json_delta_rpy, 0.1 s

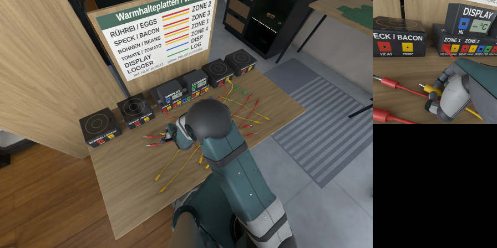R 157 540 800, -35 40 -85, 76 65 -1, 1, tips 18 35 106, 18 57 108, 6 43 64. Base. Head 42 62. Camera -12 216 1579, 35 31 -88, 67 -75 0

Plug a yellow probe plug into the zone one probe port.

{"arm": {"position": {"x": 1.6, "y": 0.6, "z": 10.9}, "rotation": {"roll": 0.0, "pitch": 0.7, "yaw": -0.8}, "grip": 0.00, "middle": {"middle_x": 0.0, "middle_y": 1.0, "middle_z": -0.6}}}
